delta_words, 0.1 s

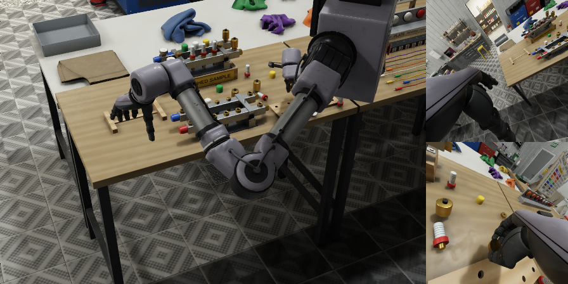R 317 1269 2016, 0 100 0, 32 0 95, 22, tips 15 27 124, 22 64 125, 5 64 125, -12 42 57, -27 39 52. L -198 877 1204, 0 100 0, 56 0 -83, 96, tips 15 12 123, 26 -105 124, 5 -106 125, -16 -106 122, -40 -102 103. Base. Camera 1335, 0 61 79, 100 1 0

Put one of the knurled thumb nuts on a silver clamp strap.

R left 24 up 9 near 16 ccw 16 close 15t503520494i499489496m500490496r500501499l500501499 L right 0t500500500 B500500500
